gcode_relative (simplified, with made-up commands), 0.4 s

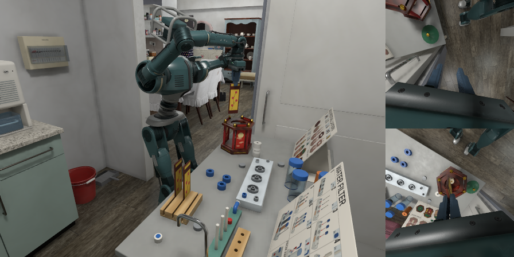R 436 42 1214, 0 0 -100, -77 64 0, 4. L 290 340 1183, 0 0 -100, -94 34 0, 36. Base. Camera 982 -1076 1436, -55 75 -37, 80 60 1

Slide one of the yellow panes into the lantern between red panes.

T1 G91 G1 X-15.6 Y66.9 Z-19.3 A0.4 B-0.1 C-6.5 S0.0
